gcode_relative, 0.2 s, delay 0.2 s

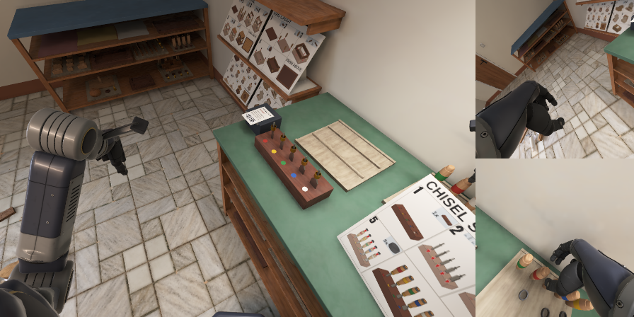R 538 -686 147, 0 0 -100, 56 -83 0, 38, tips 15 21 124, 23 73 125, 6 73 125, -10 40 66, -21 39 60. L 460 308 243, 0 0 -100, -91 -42 0, 17, tips 15 -25 125, 15 -69 126, 6 -43 74, -10 -41 66, -21 -39 59. Base. Camera 111 2 688, 65 3 -76, 4 -100 0

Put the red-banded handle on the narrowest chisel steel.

T1 G91 G1 X0.5 Y-0.1 Z-14.8 A0.0 B0.0 C0.0 S37.8
